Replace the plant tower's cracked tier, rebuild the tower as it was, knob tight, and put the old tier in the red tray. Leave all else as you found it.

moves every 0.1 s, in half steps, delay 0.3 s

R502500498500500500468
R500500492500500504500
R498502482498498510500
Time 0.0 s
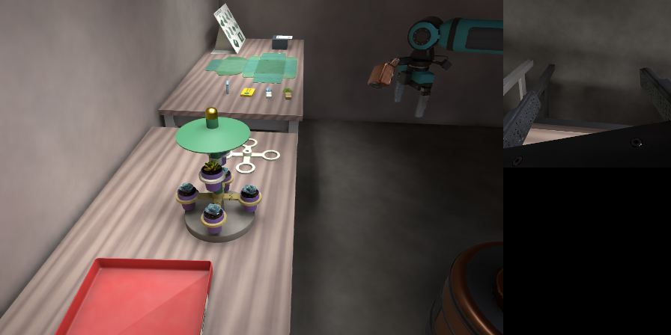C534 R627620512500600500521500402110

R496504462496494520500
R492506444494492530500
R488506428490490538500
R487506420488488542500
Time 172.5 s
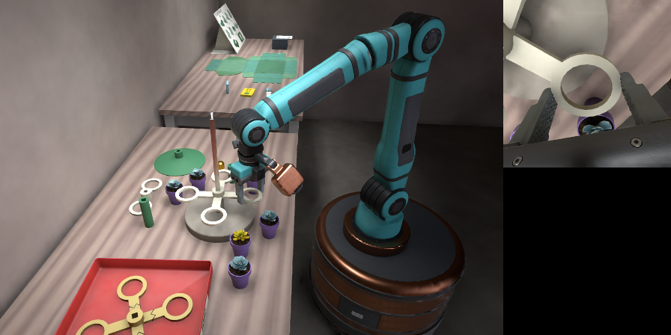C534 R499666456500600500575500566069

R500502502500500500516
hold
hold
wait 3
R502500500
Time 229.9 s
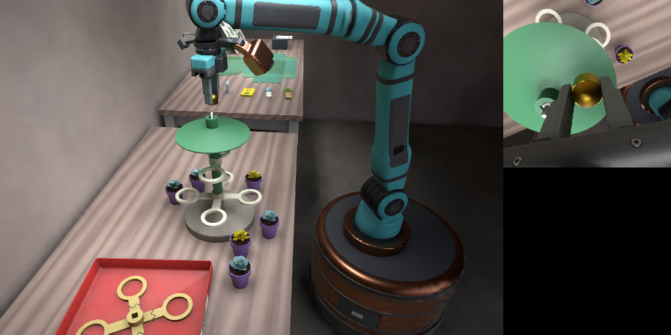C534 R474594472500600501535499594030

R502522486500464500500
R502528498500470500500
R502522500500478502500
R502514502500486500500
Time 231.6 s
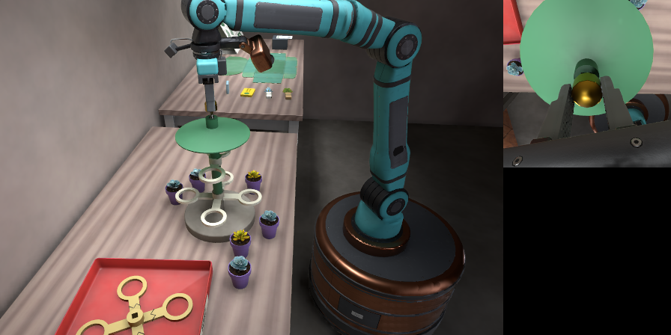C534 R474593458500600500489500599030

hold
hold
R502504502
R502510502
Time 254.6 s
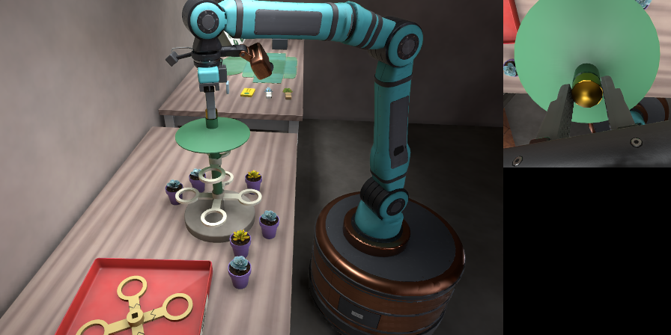C534 R474598458500600500487500599031

R502500502500590500500
R502500502500624500500
R502500502500636500500
R502500502500638500500
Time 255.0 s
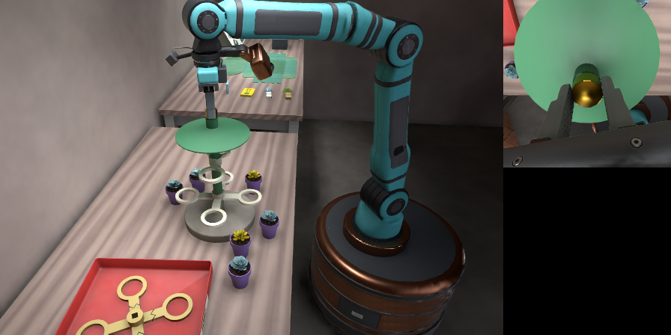C534 R474598458500600500495500600031

R502500502500638500500
R502500502500636500500
R502500502500636500500
R502500502500638500500
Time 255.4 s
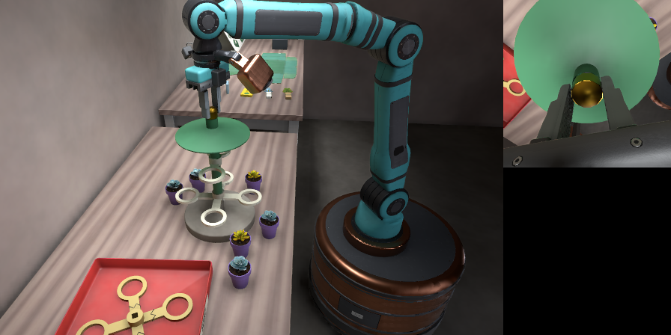C534 R474598458500600500566500575031

R502502502500638500500
R502502502500638500500
R502502502500638500500
R502500502500638500500
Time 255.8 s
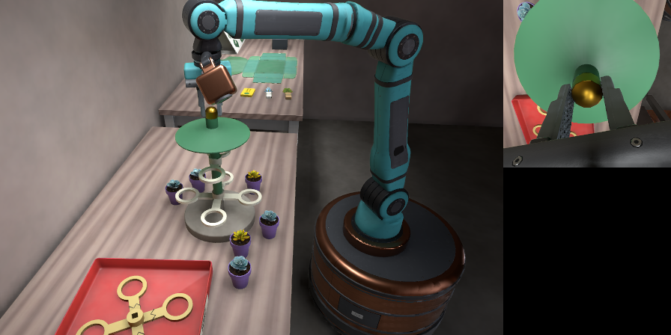C534 R474598458500600500600500501031

R502500502500638500500
R502500502500638500500
R502500502500638500500
R502500502500636500500
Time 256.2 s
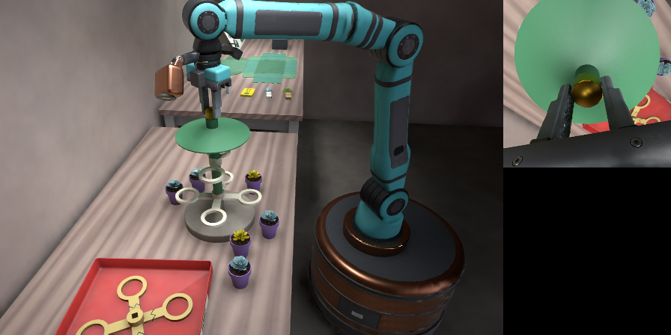C534 R474598458500600500568500427031

R502500502500636500500
R502500502500638500500
R502500502500638500500
R502500502500638500500
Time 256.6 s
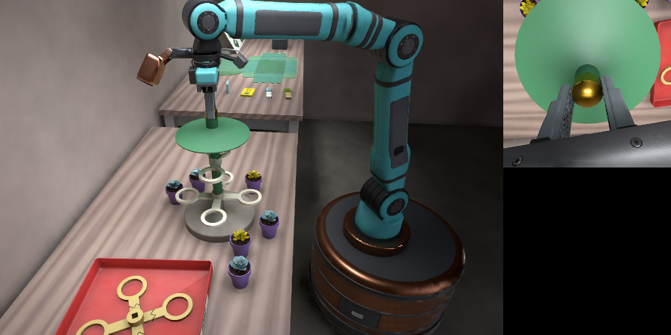C534 R474598458500600500491500400031

R502502502500638500500
R502502502500638500500
R502502502500638500500
R502500502500638500500
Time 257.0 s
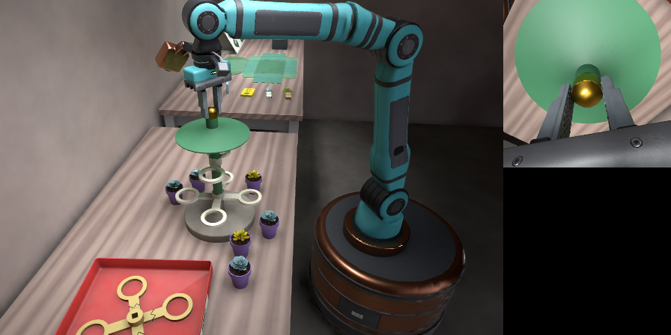C534 R474598458500600500420500440031

R502500502500638500500
R502500502500638500500
R502500502500630500500
R502500502500590500500
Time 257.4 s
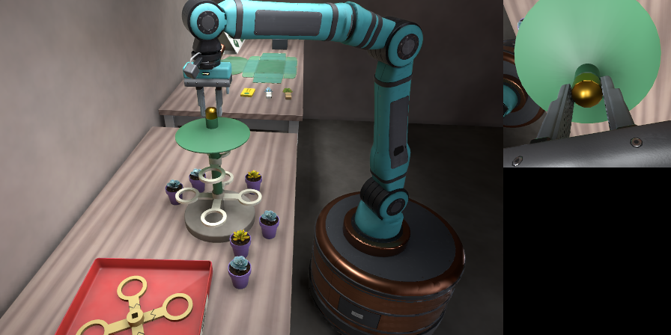C534 R474598458500600500402500519031

R502500502500546500500
hold
hold
hold
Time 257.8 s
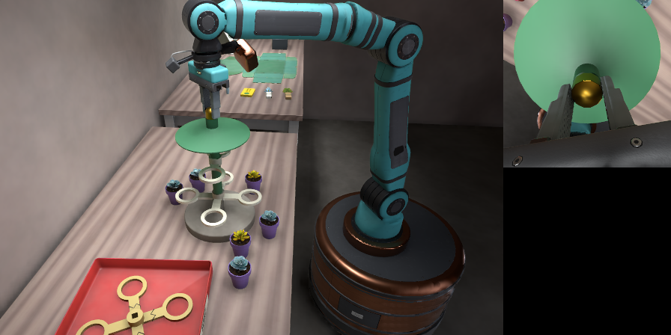C534 R474598458500600500442500582031

R502500502500500500510
hold
hold
R502502500
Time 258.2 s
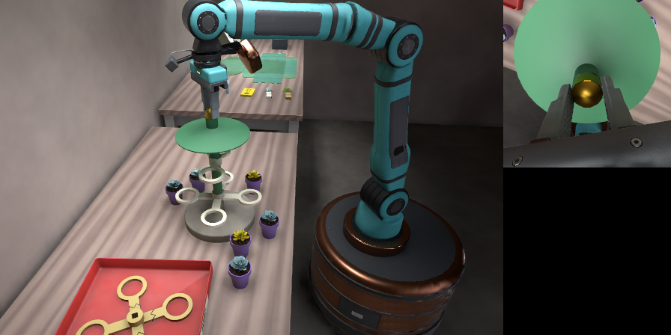C534 R474598458500600500447500585031

R502502500500492500500
R502502500500456500500
R502500500500412500500
R502500500500382500500
R502500502500370500500
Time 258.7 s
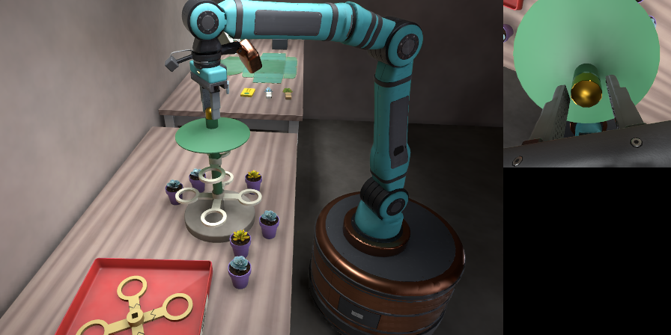C534 R474598458500600500446500584041

R502502502500370500500
R502502502500368500500
R502500500500370500500
R502500500500368500500
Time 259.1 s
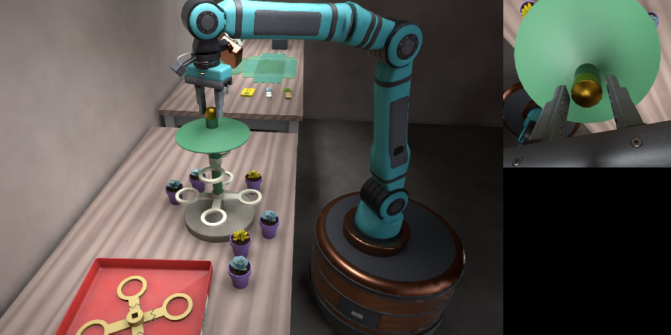C534 R474598458501600500408501539041

R504500500498370502500
R504502502498370502500
R504500502498370502500
R502500502500368500500
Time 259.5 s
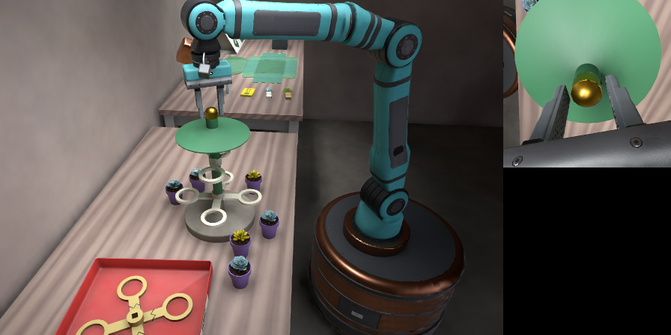C534 R474598458501600500408501462041

R500500500500368500500
R500502500500368500500
R502502502498370500500
R502500502498370500500
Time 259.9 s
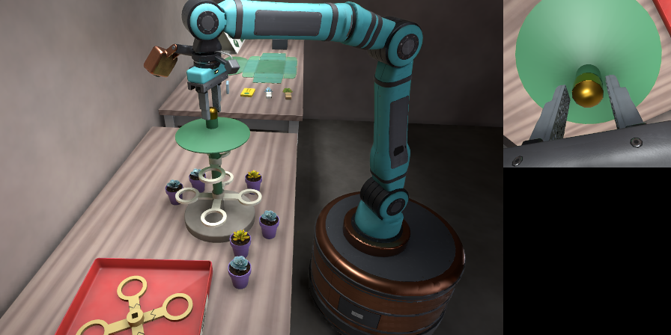C534 R474598458500600500462501407041

R502500502498370500500
R502500500500370500500
R502500500500368500500
R502500500500368500500
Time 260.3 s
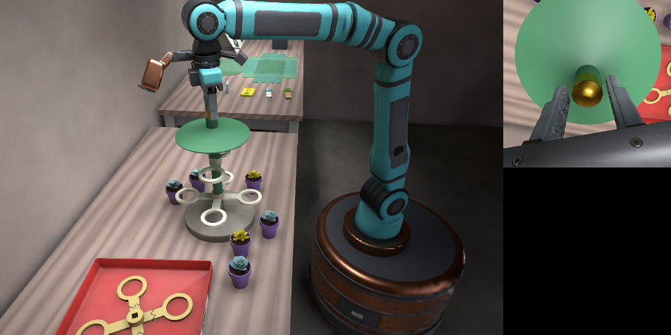C534 R474598458500600501540500408041

R502500502498368500500
R502502502498370500500
R502500502500370500500
R502500500500370500500
